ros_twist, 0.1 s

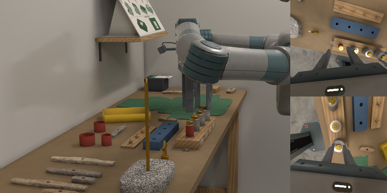R 407 39 891, 0 0 -100, 96 -27 0, 35. L 408 299 942, 0 0 -100, 37 -93 0, 67. Base. Camera 47 1859 1290, 31 -93 -19, -95 -31 -2

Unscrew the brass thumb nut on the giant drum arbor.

right_twist: {linear: {x: 0.000, y: 0.000, z: 0.000}, angular: {x: -0.01, y: 0.00, z: -1.99}}
right_gripper: {position: 0.035}
left_twist: {linear: {x: 0.000, y: 0.000, z: 0.000}, angular: {x: 0.00, y: 0.00, z: 0.00}}
left_gripper: {position: 0.067}
cmd_vel: {linear: {x: 0.000, y: 0.000}, angular: {z: 0.00}}
